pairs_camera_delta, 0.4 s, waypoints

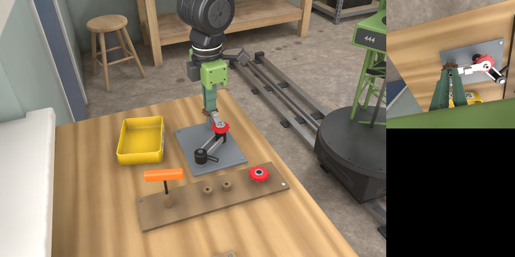R 40 -46 808, 7 79 61, 33 56 -76, 9. Camera 517, -7 -79 -60

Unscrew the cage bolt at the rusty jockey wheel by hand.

position x=+1 y=+0 z=+0 rotation rx=+0.1 ry=+1.5 rz=+1.2 grip=+15
